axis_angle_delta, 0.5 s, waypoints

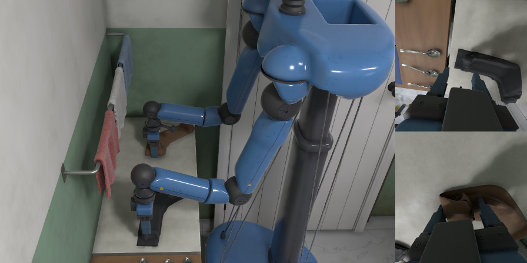R 478 -247 795, -1 -7 -100, -1 -100 7, 75. L 480 248 884, 0 0 -100, 0 -100 0, 55. Base. Camera 364 1187 2014, -4 -79 -62, -100 4 2

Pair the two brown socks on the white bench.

right position: 0.0 -1.1 0.0; rotation: -0.98 -0.19 0.00 1.7; gripper: 6.9
base: 0.0 0.0 0.0
